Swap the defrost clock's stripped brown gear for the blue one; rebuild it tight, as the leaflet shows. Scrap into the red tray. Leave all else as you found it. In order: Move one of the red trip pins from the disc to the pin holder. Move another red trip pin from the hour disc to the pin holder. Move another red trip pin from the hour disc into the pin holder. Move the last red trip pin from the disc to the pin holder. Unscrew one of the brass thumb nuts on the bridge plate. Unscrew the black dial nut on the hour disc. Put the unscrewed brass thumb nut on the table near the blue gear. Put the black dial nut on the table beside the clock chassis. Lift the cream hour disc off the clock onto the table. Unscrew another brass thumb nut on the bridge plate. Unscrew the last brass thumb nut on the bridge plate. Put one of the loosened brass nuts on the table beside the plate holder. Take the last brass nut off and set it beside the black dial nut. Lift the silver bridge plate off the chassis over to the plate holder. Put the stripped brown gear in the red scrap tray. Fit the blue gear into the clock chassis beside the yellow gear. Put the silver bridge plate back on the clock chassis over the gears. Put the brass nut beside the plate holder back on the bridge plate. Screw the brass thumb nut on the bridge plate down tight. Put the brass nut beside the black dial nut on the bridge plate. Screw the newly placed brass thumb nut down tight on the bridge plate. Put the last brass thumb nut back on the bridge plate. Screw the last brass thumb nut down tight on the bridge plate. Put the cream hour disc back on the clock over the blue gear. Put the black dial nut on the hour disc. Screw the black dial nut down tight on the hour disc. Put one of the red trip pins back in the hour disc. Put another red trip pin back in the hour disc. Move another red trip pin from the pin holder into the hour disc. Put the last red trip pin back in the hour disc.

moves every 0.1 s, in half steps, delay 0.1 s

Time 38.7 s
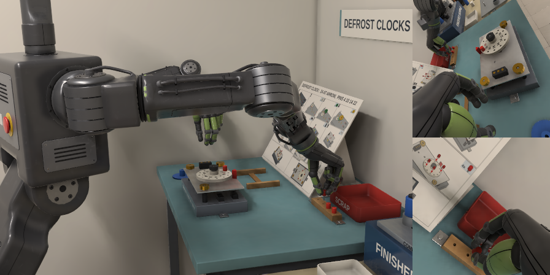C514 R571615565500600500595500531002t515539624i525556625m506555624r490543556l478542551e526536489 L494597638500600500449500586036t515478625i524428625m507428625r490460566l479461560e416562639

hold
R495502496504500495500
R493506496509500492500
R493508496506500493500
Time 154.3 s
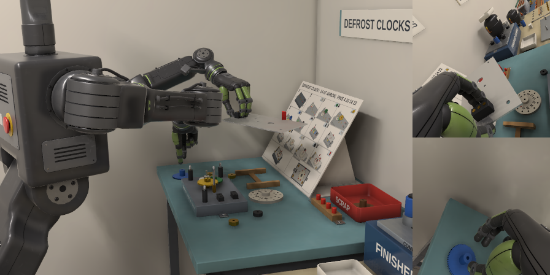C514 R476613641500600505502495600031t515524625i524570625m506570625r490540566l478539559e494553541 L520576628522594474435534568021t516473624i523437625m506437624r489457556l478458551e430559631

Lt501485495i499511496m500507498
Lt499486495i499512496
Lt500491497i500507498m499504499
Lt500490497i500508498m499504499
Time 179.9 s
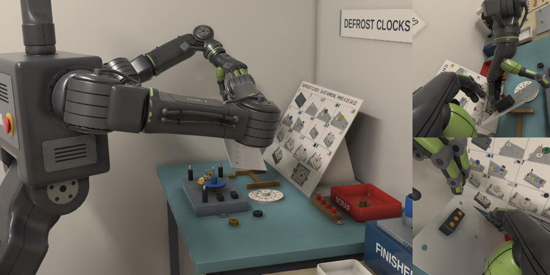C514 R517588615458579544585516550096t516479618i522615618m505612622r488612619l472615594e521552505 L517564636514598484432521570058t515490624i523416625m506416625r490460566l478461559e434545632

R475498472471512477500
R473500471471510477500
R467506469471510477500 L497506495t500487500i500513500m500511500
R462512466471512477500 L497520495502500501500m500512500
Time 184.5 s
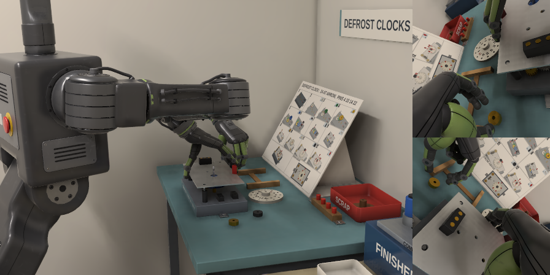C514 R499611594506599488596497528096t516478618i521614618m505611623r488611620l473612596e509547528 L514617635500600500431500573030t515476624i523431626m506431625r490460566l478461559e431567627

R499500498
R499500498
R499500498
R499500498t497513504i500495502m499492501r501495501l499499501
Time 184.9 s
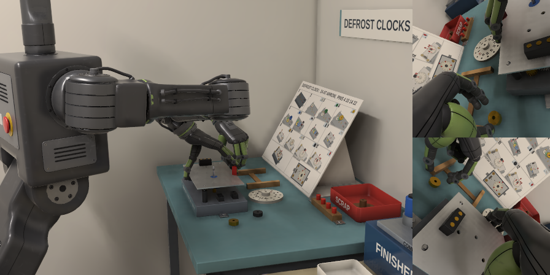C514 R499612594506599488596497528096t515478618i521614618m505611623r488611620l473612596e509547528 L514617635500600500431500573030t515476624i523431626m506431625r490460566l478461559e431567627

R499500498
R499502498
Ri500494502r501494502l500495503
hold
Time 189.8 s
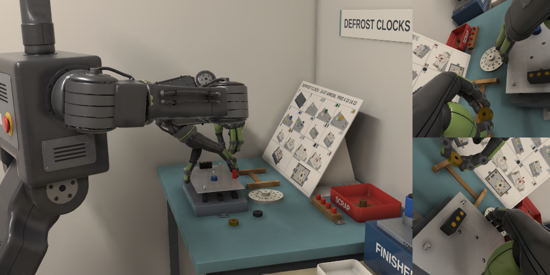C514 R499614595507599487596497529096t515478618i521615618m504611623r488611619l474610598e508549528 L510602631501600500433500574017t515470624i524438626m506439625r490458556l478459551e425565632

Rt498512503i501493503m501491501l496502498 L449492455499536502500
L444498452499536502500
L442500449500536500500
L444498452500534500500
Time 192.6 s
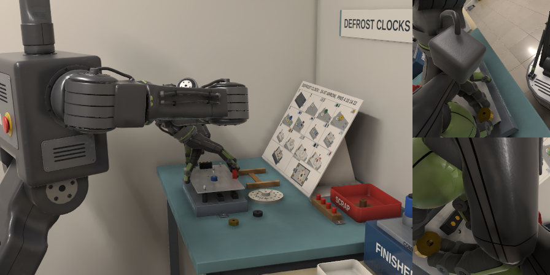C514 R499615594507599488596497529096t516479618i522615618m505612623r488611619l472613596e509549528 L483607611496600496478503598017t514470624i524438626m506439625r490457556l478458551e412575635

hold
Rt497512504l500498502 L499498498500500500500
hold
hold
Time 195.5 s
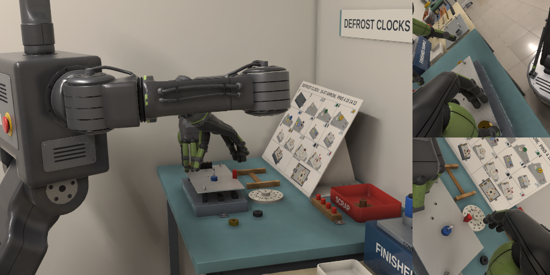C514 R504595564503600497575500566096t515481619i521611622m504610624r488611620l472608600e526537485 L483607607499600500479500598040t522483625i524428625m506428626r490459565l478461559e411576634

R513494435505474506500t500501499i500495502m500497501 L527498502t490494499
R511496449503482503500t500503501i500499500m500499500 L523498515t489491499
R506496466501488502500 L513496527t491488498
R501496484 L502496521t497492499
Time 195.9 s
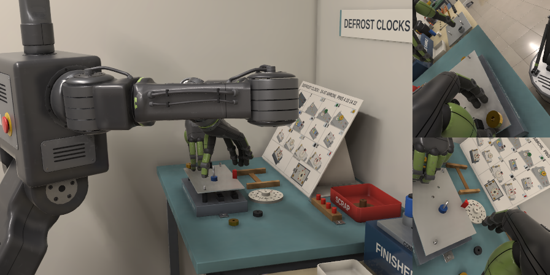C514 R506595553500600500564500577096t515484621i521607623m504608624r488610620l472607600e525537466 L488607610500600500479500598034t511477624i524428625m506428626r490459565l478461559e414575634

Ri500501500 Lt502500500
Lt504503501
hold
hold
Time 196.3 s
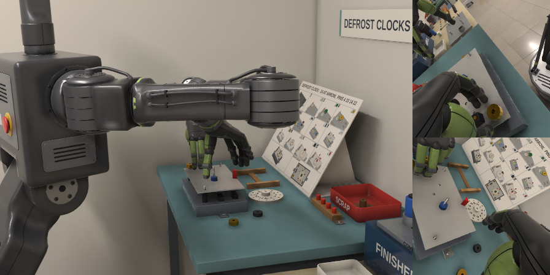C514 R506594553500600500564500577096t515485621i521609623m504609624r488610620l472607600e525537465 L487607611500600500479500598034t514477624i524428625m506428626r490459565l478461559e414575634

hold
R500500500 L498500499
R499500502 L498500501
hold
hold
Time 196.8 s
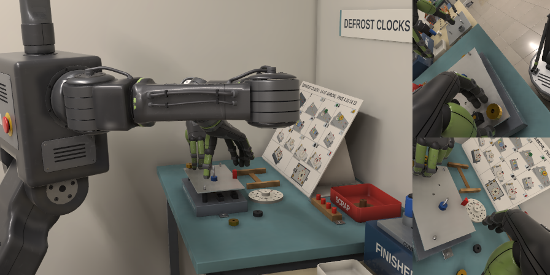C514 R506595553500600500564500577096t515485621i521608623m504609624r488610620l472607600e525537466 L487607612500600500479500598035t515478625i524428625m506428626r490459565l478461559e414575634

L498498499
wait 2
Rt500501501i501499501r500489502l500499500
Rt500502501i502498501m501499501r500457496l502475508
Rt500503501m502498501r501434469l505444497
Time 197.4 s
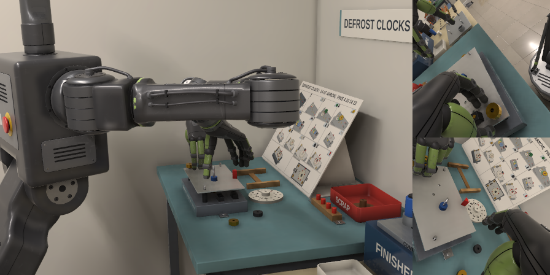C514 R506595553500600500564500577096t515485622i522608623m504609624r488603622l472606601e525537466 L487607612500600500479500598035t515478625i524428625m506428626r490459565l478461559e414575634

Rt500502501m502498501r502446449l507436470
Rr502474455l505460453
Rr501497477l502487466
Rr501500492
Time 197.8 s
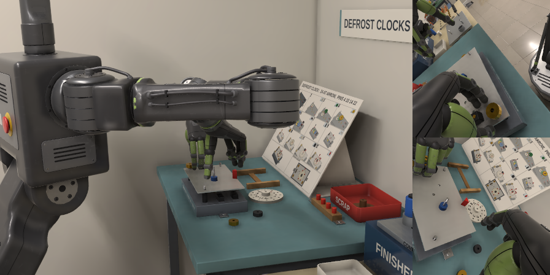C514 R506595553500600500564500577096t515487623i523606624m506607625r490540572l479538569e525537466 L487607612500600500479500598035t515478625i524428625m506428626r490459565l478461559e414575634

Rt500502500i501498501m500498500r500500495l500500495
R498500499t500512501i501483501m500487500r500500497 L493498508
R499502498500498500500t500514501 L485498523
R499506496500496500500t500514501i500487500m500487500 L477498522
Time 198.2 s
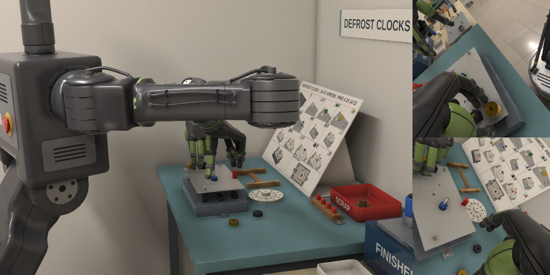C514 R506595553500600500563500577083t515496624i524592625m506596625r490540566l478539560e525537466 L486607614500600500479500598036t515478625i524428625m506427626r490459565l478461559e413574634

R502510494500494500500i500488500m500488500 L472498510
R502514494500492500500t500503499i500487500m500488500 L468500501i500505500
R502516492501492498500t500502498i500488500m500488500 L468500496i500508499
R503520490501490498500t500509499i500488500m500488500 L465500500i500507499
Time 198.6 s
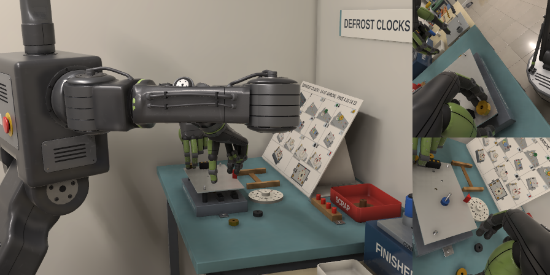C514 R508598551500600500559500581060t515504625i524578625m506582625r490540566l478539560e524539462 L481607614501600500479500598038t515478625i524427626m505423626r490459565l478461559e407575636

R503524490500488500500t500511500i500495500m500488500 L463500505i500503499m501506498
R505528489500488500500t500512500i500495500m500495500 L473500492i500499500m501508498
R508532488500486500500t500512500m500495500 L494500465m500509498
R508534486500484500500t500499500i500499500m500499500 L518498453m500503500
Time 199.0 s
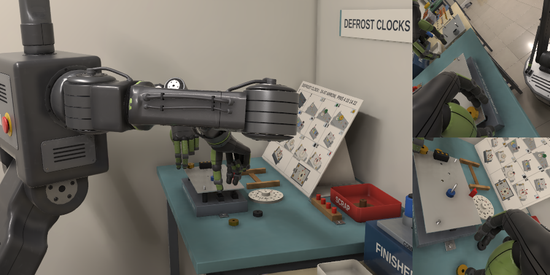C514 R509605549500600500551500586038t515518624i524570625m506572625r490540566l478539560e523542457 L476608611500600500479500598034t515478625i524429625m507429625r490459565l478461559e403577636

R508532486500484500500t500504499i499496499m500495499r500500499l501501499 L536498458m500499500
R508530486500486500500t500504500i500499500m500499500r500500499l501500500 L538498478
R506528487500488500500t500505500r500500501 L528498498m500498500
R506526487500488500500t500501500r500500501 L522498503
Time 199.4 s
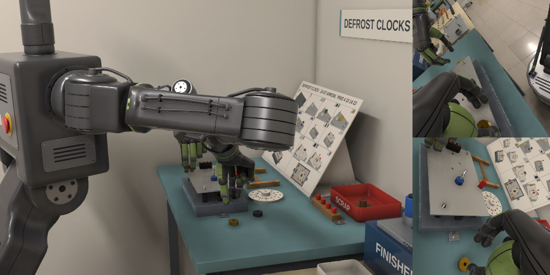C514 R511611547500600500542500591032t515522624i524568625m506569625r490540566l479539560e522543454 L482608607499600500479500598038t521482625i524429625m506429625r490459565l478461559e409577634

R505522489502490501500t500507498i499496499m500496499r500500499l500500499 L525498499t492494499
R507518492502492501500t500501500i499500500m500499500r500500499l500501500 L523498507t491492498
R505514491500492500500t500508499i499497499m500497499r500500498l500501499 L516498524t491488498
R502510492t500498501i501502501m500502501r500500501l500500501 L500496535t495489498
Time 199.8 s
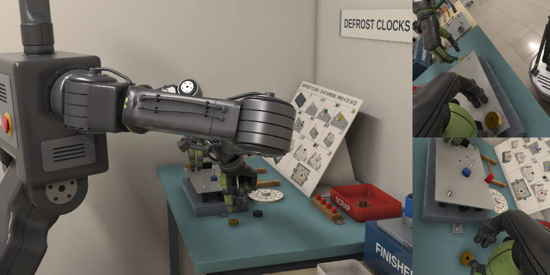C514 R512616545500600500535500594026t515526624i523567625m506567625r490540565l479539559e520545450 L488608610500600500479500598035t513478624i524429625m506428625r490459565l478461559e414576633

R499506496500498500500m500502501r500500501 L482496538t501498500e485486514
R496502499501498498500 L473498527t503502501
Ri500501500 L470498510t504504501
Rl500500499 L468500501
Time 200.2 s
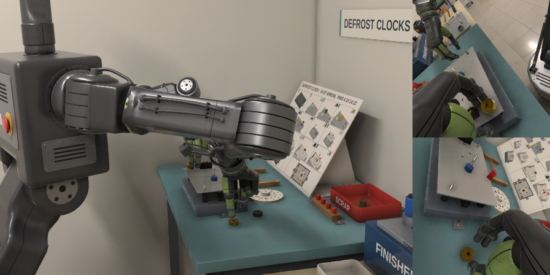C514 R512618544500600500533500594029t515524624i524569626m506569625r490540566l479539560e520546450 L484607615500600500479500598036t514477624i524423626m506428625r490459565l478461559e410574636

L467500498i500506499
L464500502i500505499m500503500
L462502507i500502500m500506499
L475500494i500500501m500508499
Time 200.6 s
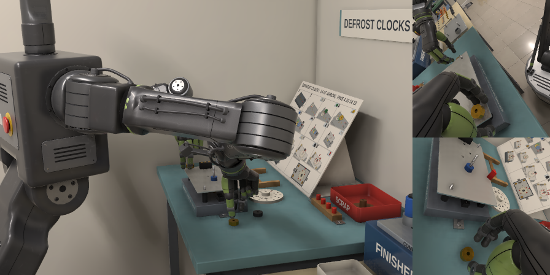C514 R513618544500600500533500594030t515524624i524569625m506569625r490540566l478539559e520546450 L478607614500600500479500598038t515478624i524429625m506422626r490459565l478461559e406575637

R498498501 L494500465m500509498
L504500459i500499500
L503498478m500499500
hold
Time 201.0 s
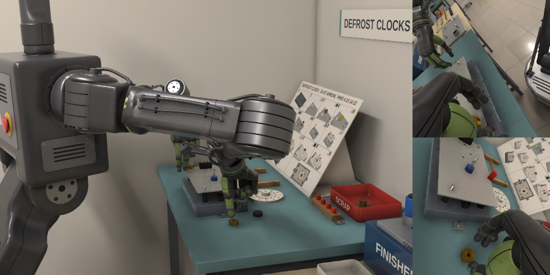C514 R512618544501600500533500594030t515524624i524569625m506569625r490540566l478539559e520546450 L477608609500600500479500598034t515478624i524429625m506431625r490459565l478461559e404576636

hold
hold
L498498499
R498502499 L503498497
R498514499 L521498485
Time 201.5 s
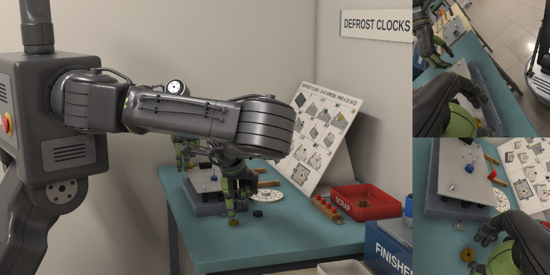C514 R512618544501600500533500594030t515524624i524569625m506569625r490540566l478539559e520546450 L477608609500600500479500598035t515478624i524428625m506429625r490459565l478461559e404576636

R498528501 L535498479
R498532501 L532498491
R498528499499500502500 L524498503
R498516499 L524498503t493496499
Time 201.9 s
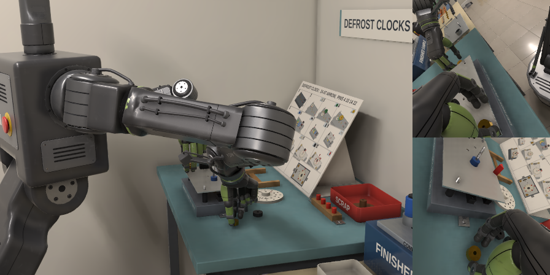C514 R512624544500600500533500594030t515524624i524569625m506569625r490540566l478539559e520548451 L483608607499600500479500598039t522482625i524428625m506429625r490459565l478461559e410576634

R500506500t500505500i500495500m500495500 L525498501t490494499
R501502498500498500500t500505500 L519498514t490490499
Ri500495500m500495500 L508498530t493488499
R501502498501498498500t500505500i500494500m500494500 L493498538t498494499
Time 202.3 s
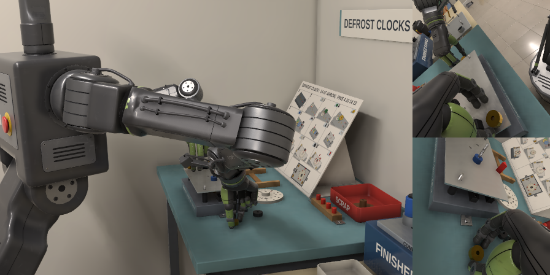C514 R512625544500600500532501595024t515526625i524565625m506565626r490540566l478539559e520549452 L487608610500600500479500598035t512478624i524428625m506429625r490459565l478461559e414575633

R501502498501496498500t499505500i500495500m500495500 L479498535t502501500
Rt499505500i500494500m500494500 L473498521t504503500
R498504499500496500500t499502499i500498499m500499499 L469500505t503503501
Rt500509498i499495498m500497498r500500499 L467500498i500506499
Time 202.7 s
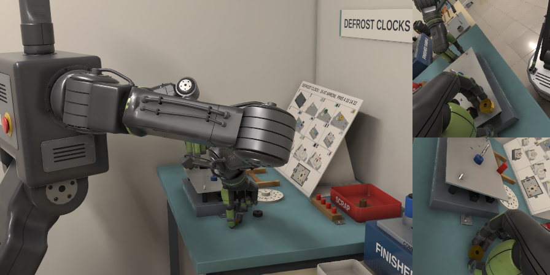C514 R512625544500600500530500595019t516527625i524561626m506560626r490540566l478539559e520549452 L484607615500600500479500598037t514477624i524423626m506428625r490459565l478461559e411574635

R499504498500498500500t500516496i498493498m499494497r500500497l501500497 L467500498i499507499
R499502498501496498500t501520494i498491497m499492496 L463500504i499505499m501505499
Rr500500497 L466500502i500501500m501508499
Ri498489497m500492497r500500497l501501497 L483500480i500499501m501509499
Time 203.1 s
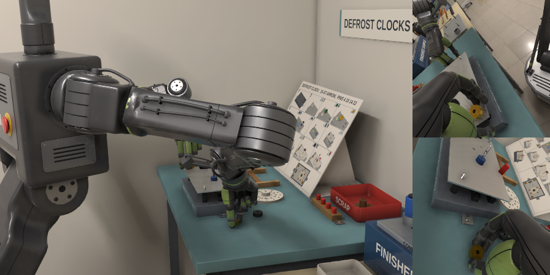C514 R512625544500600500528500596016t516529624i524561626m506559625r490540563l479539557e520548451 L477607614500600500479500598037t515478625i523430625m506423626r490459565l478461559e405576637

Rr500500497 L508500461m500507499
Ri498490497r500500497 L534498477i500499500m500500499
Rr500500497l500500498 L545496503m500498500
L529498509
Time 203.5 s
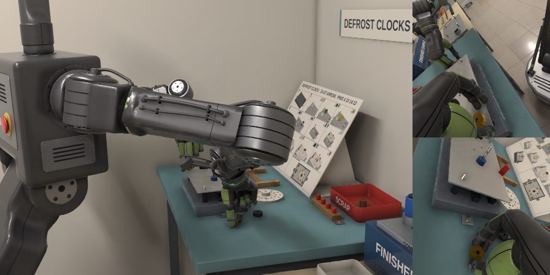C514 R512625544500600500527500596016t515528624i524560626m506559625r490540560l479540554e520548452 L481608610500600500479500598034t515478625i523429625m507430625r490459565l478461559e407577636

hold
Rr500501498l500501498 Lm500499500
hold
R501500498 L502498501
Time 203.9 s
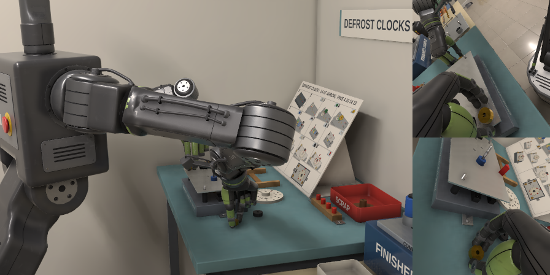C514 R512625544500600500527500596016t515528624i524560626m506559625r491540558l479540552e520548451 L483608611500600500479500598035t515478625i524428625m507429625r490459565l478461559e410576635

R499490498r499501499l500501499 L516498503
R499472498 L523498507
R498446499 L507498519
R498424501r500502499 L484498524
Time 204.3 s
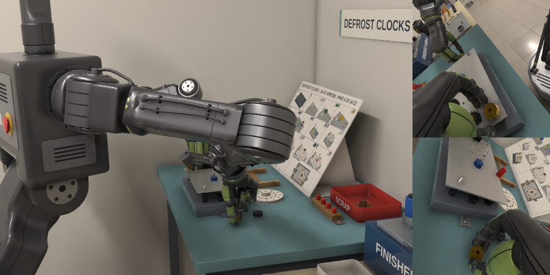C514 R512619544500600500528500596016t515528624i524560626m506559625r490541556l478542551e520546450 L487608613500600500479500598035t515478625i524428625m507428625r490459565l478461559e413575634

R488414511 L472498517
R478416525e511458520 L467498505
R460440549e521472556 L466500500i500506500
R449470566498498499500e527490583 L466500500i500507500
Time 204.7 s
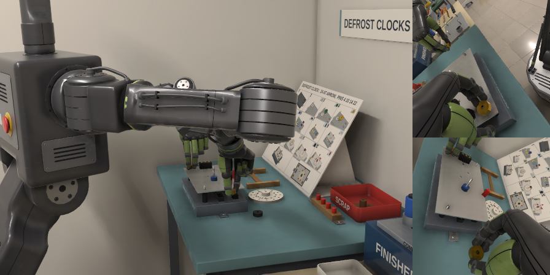C514 R510604548500600501528499596016t515528624i524560626m506559625r490543556l478542551e521539451 L482607614501600500479500598039t515478625i524425626m506424626r490459565l478461559e409575635

R445490571e525502591 L463500505m500506499
R452494563e517504582 L466500502i500500499m500508499
R463498545e509502559 L484500478i500498500m500510498
R477498527502500501500 L500498458i500498500e505502497
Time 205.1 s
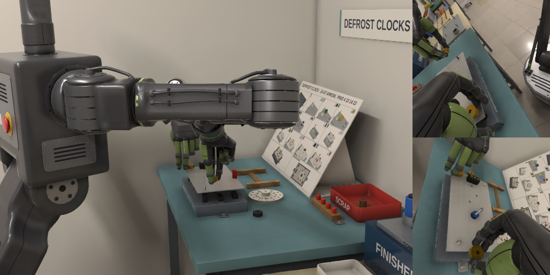C514 R499602562500600499527501596016t515528624i524560626m506559625r490543556l478542550e525538469 L476608614500600500479500598035t515478625i524430625m506427626r490459565l478461559e403576637

R491498510 L505498464m500501500
Lm500498501
Lm500497501
L498498499
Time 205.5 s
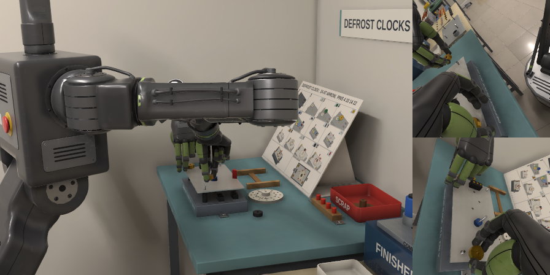C514 R497602564500600500527500596016t515528624i524560626m506559625r490543556l478542550e526538474 L477608609500600500479500598034t515478625i524428626m507430625r490459565l478461559e404576637

R496500501 L503498497
R489510503506500502500 L521498487
R482516503509500505500 L535498479
R487514500 L533498489
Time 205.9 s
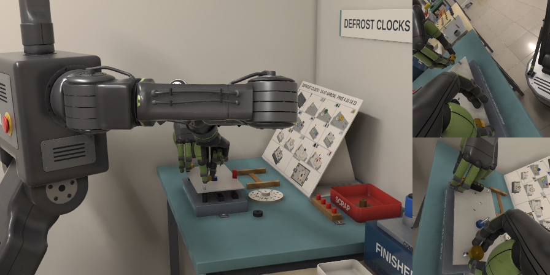C514 R495604565498600503527497596016t515528624i524560626m506559625r490543556l478542550e526541474 L481608607500600500479500598036t516479625i524428626m507428626r490459565l478461559e408577635

R496510501 L525496501
R498508499 L525498501
R501508498 L525498501t492494499
R501510498 L519498514t492491498
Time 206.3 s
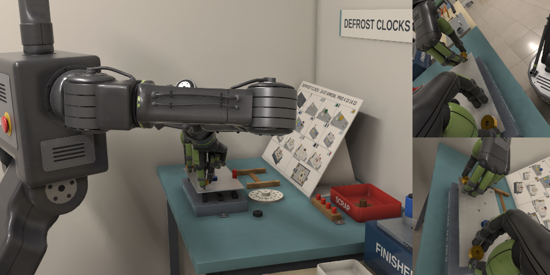C514 R495606566498600504527497596016t515528624i524560626m506559625r490543556l478542550e526543474 L485608608500600500479500598042t520485625i524428626m507428626r490459565l478461559e411576634

R501510496 L509498526t493489498
L502498521t498495499
Lt502500501
Lt503503501
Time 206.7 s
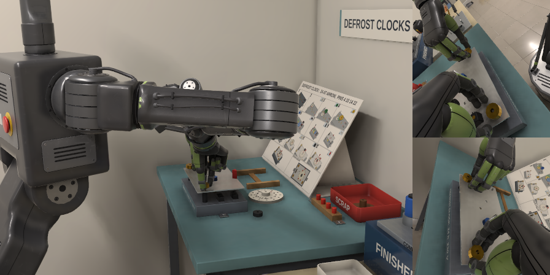C514 R495608565498600504527497596016t516528624i524561626m506559625r490543556l478542550e526544474 L487608612500600500479500598032t512475624i524428626m507428626r490459565l478461559e414574634

hold
Rt501513497i499492497m500495498 L498498501
Rt500504499i500498499m500498499 L489498515
R498498499500502500500t500499500i500501500m500501500 L480498525
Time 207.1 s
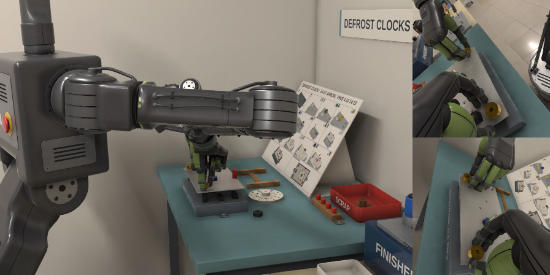C514 R495608565498600504527497596017t516528624i524561626m506559625r490543556l478542550e526544474 L487608612500600500479500598035t515478625i524428626m507428626r490459565l478461559e414574634

R498496499500504500500t500497500i499503500m500503500 L473498515
Rt500495500i499506500m500507500 L470498503
R498496499500502500500t499491499i500512499m500513499r500499502l500499501 L467498498i500507499
R502498499t499495500i500510499m500510500r500498506l500498505 L465500500i500508499m500503499
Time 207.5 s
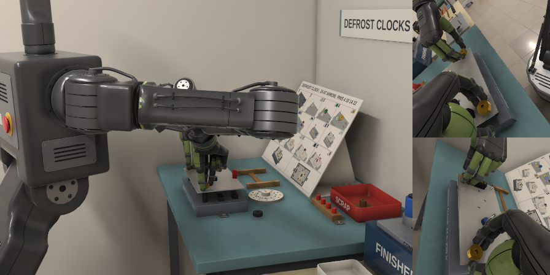C514 R495608565498600504529497596026t516524624i524566626m506564625r490543556l478542551e526544474 L482608615501600500479500598039t515478625i524424626m506424626r490459565l478461559e409575636

R524498497495498496500t499499500i500505500m500505500r500498505l500498504 L463500504
R538498499491494495500i500499500r500497505l501499506 L468500503i500501500m500509498
R516496517t500502500i500498500r500498503 L485500479i500498500m500510497
R486498531r500499503l501500504 L507498456m500507498
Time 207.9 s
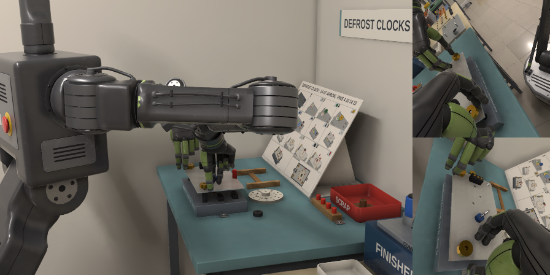C514 R500607566500600500526500596036t515521624i524572625m506572625r490539563l479539557e526541475 L476608613500600500479500598034t515478625i524430625m506430625r490459565l478461559e403576637

R472500523l500500502 L527498454m500501500
R473498506r500500502 L538498465m500497501
R471498506t506504500r500501501 L533498487
R468498509t509505500r500501501 L522496503
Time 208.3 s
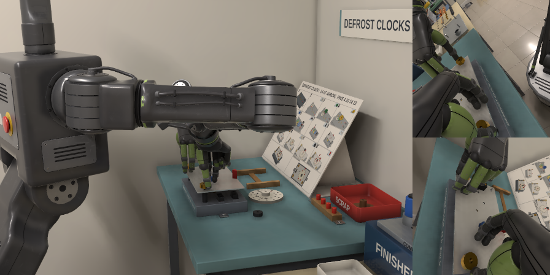C514 R496608569500600499527501596041t507516624i524572625m506572625r490539565l478539559e526542480 L482608606499600500479500598039t521483625i524428625m506429625r490459565l478461559e409577634

R456498499t511508500r500501501 L522496503t493495499
R455498482t511512500 L524498503t491493499
R468500461t504507500 L520498517t490490498
R486500448t498500500 L510498530t493488498
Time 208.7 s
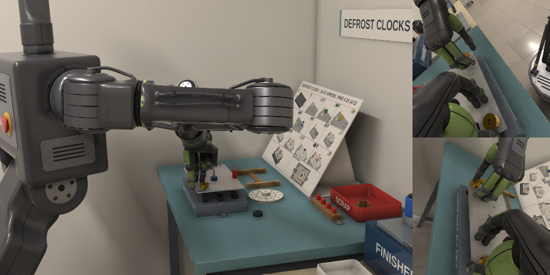C514 R488608566500600500526500596032t519524624i524572625m506572625r490540566l479539559e526544481 L486608609500600500479500598037t514480624i524428625m506428625r490459565l478461559e413576633

R511498464 L493496536t499495499
R529498486t497497500 L480496532t502501500
R542498492 L473498519t503503501
R546500485t499499500m498491498 L470500503
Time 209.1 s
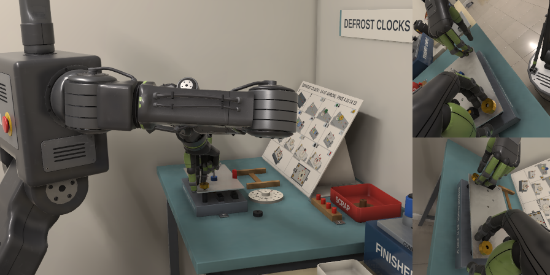C514 R491607562500600501526500597038t516522624i524572625m508580627r490540566l479539559e526544475 L485608615501600499479501598036t513476624i524422626m506428625r490459565l478461559e412575635

R542500479m498489498 L470500497i500508499
R537500482i498493499m499493498 L465500498i499509499
R526500510i498490499m500499500e501490504 L461500503m501507499
R515498540i499493499m501502500e504488541 L466500502i500501500m501509498
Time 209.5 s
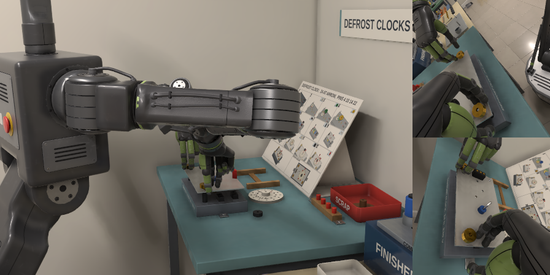C514 R500608560499600500527500596033t515522624i524572625m506569624r490540566l479539559e525542469 L478608614500600500479500598037t514478624i523430625m506422626r490459565l478461559e404575637

R494498555i500499500m501503501e505496558 L485500481i500498500m500510498
R477498547i500501500 L504502457e512508495
R474494524501500498500 L527496454m499500500
R474498505 L540496466m500497501
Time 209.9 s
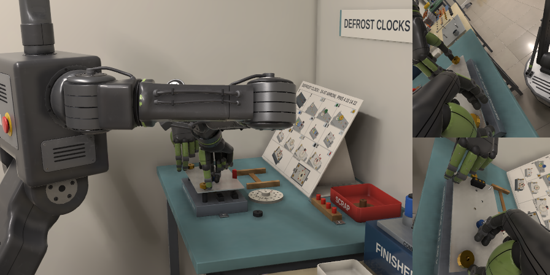C514 R498608569500600499527501596038t510518624i523571625m507572625r490540566l479539559e526541479 L479608608500600500479500598033t514478624i523429625m506431624r490459565l478461559e406576636

R472498504t506505500i500501500 L534498485
R469498507t509506500 L523498501
R458498500t510509500 L522498503
R457498485t510512499 L524498503t491493499
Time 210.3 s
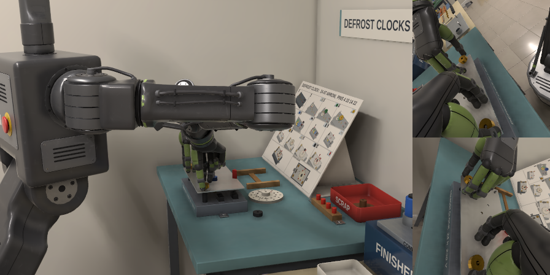C514 R493608570500600500526500596041t513515625i523572625m507572625r490540566l479539559e526542482 L484608607499600500479500598041t522484625i523428625m506429625r490459565l478461559e410576634

R470500460t503506499 L520498517t490490499
R489500447t498500500 L510498530t491489498
R510498461t497497500 L493496536t497494499
R527498485 L480498532t502501500
